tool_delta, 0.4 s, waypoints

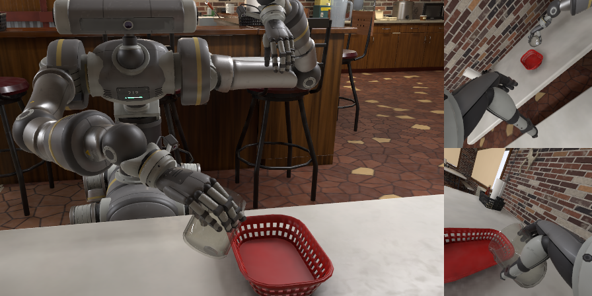R -4 336 612, 50 86 -3, 66 -41 -63, 72, tips 12 -4 105, 17 85 105, 3 76 106, -11 78 103, -24 75 92. L 128 154 1079, 0 100 0, -17 0 99, 81, tips 13 10 103, 18 -89 104, 3 -89 105, -11 -90 102, -24 -88 86. Camera 1191, 0 33 94, 100 0 0

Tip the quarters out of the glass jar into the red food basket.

R526532534498472478484t502539498i500478503m501483497r500496500l500500500 L500500500
